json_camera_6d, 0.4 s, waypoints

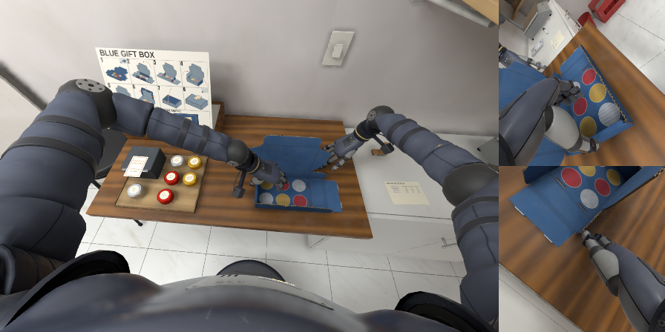R 390 -19 768, 37 48 80, -92 28 27, 30, tips 56 104 74, 27 144 97, 5 153 102, -18 145 97, -40 122 85. L 60 71 667, -3 44 90, -100 -8 1, 78, tips 15 0 124, 21 -94 125, 4 -93 125, -12 -94 122, -28 -95 107. Base. Head 7 57. Camera 1546, 0 -54 -84
{"right": {"position": [0.390, -0.019, 0.768], "rotation": [0.095, 0.834, -0.544, -0.923, 0.278, 0.266], "gripper": 0.030, "thumb": [0.056, 0.104, 0.074], "index": [0.027, 0.144, 0.097], "middle": [0.005, 0.153, 0.102], "ring": [-0.018, 0.145, 0.097], "little": [-0.040, 0.122, 0.085]}, "left": {"position": [0.060, 0.071, 0.667], "rotation": [-0.076, 0.895, -0.439, -0.997, -0.080, 0.009], "gripper": 0.078, "thumb": [0.015, 0.000, 0.124], "index": [0.021, -0.094, 0.125], "middle": [0.004, -0.093, 0.125], "ring": [-0.012, -0.094, 0.122], "little": [-0.028, -0.095, 0.107]}, "base": [0.000, 0.000, 0.000], "head": [0.115, 0.997]}

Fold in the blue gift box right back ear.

{"right": {"position": [0.390, -0.019, 0.768], "rotation": [0.095, 0.834, -0.544, -0.923, 0.279, 0.266], "gripper": 0.030, "thumb": [0.056, 0.104, 0.074], "index": [0.027, 0.144, 0.096], "middle": [0.005, 0.153, 0.103], "ring": [-0.018, 0.145, 0.098], "little": [-0.040, 0.122, 0.085]}, "left": {"position": [0.084, 0.091, 0.687], "rotation": [-0.060, 0.919, -0.390, -0.998, -0.052, 0.032], "gripper": 0.078, "thumb": [0.015, 0.000, 0.124], "index": [0.021, -0.093, 0.125], "middle": [0.004, -0.093, 0.126], "ring": [-0.012, -0.094, 0.122], "little": [-0.028, -0.095, 0.107]}, "base": [0.000, 0.000, 0.000], "head": [0.113, 0.995]}
